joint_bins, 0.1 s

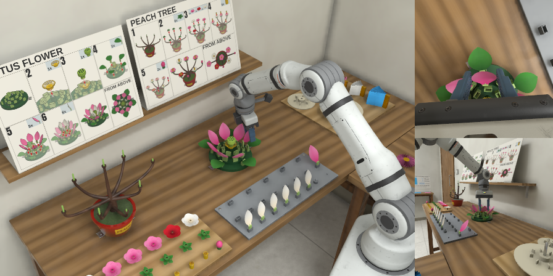R joints 22 49 77 -13 58 117, 633 -279 83, -13 -16 -98, -75 66 -1, 43. Torso joints 453. Camera 59 990 1188, 40 -67 -63, -86 -52 1

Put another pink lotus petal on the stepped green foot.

128 129 129 127 126 130 96 128
